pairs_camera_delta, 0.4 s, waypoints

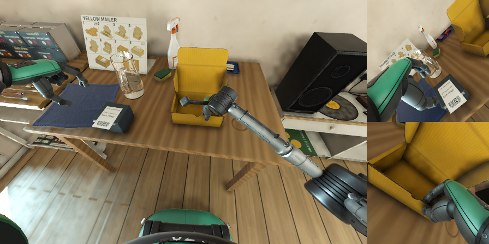R 100 -21 580, 1 61 79, 8 -79 61, 0, tips 15 39 124, 24 52 125, 6 51 125, -10 43 56, -22 41 51. L -328 -89 409, 11 40 91, -37 86 -34, 57, tips 15 -11 124, 24 -83 125, 6 -83 125, -10 -41 66, -21 -39 60. Base. Head 3 43. Camera 1260, -1 -61 -79

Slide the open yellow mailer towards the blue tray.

R: position x=+0 y=+0 z=+0 rotation rx=+0.0 ry=+0.3 rz=+0.4 thumb thumb_x=+3 thumb_y=+22 thumb_z=-9 index index_x=-3 index_y=-10 index_z=-4 middle middle_x=-1 middle_y=-9 middle_z=-5 ring ring_x=+0 ring_y=+0 ring_z=+0 little little_x=+1 little_y=-1 little_z=+1 | L: position x=+0 y=+0 z=+2 grip=-1 thumb thumb_x=+0 thumb_y=+0 thumb_z=+0 index index_x=+0 index_y=+0 index_z=+0 middle middle_x=+0 middle_y=+1 middle_z=+0 little little_x=+1 little_y=+0 little_z=-1 | base forward=+71 left=+13 turn_left=+3.7 | head pan=-0.1 tilt=-0.3
